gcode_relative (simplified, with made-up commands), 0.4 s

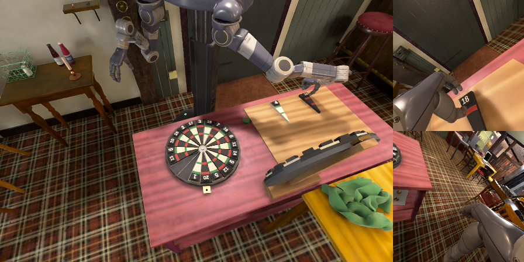R 334 -266 184, 0 0 -100, 100 0 0, 96, tips 15 -12 123, 21 106 124, 4 106 125, -13 107 122, -28 104 102. L -156 669 65, 0 -1 -100, 67 74 0, 36, tips 14 -21 124, 24 -73 125, 7 -72 125, -10 -40 66, -21 -39 60. Base. Camera 904 545 887, -49 -31 -82, -50 87 -3

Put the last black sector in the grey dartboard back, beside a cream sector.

T2 G91 G1 X-1.8 Y0.9 Z-0.8 A0.3 B0.0 C0.4 S36.6
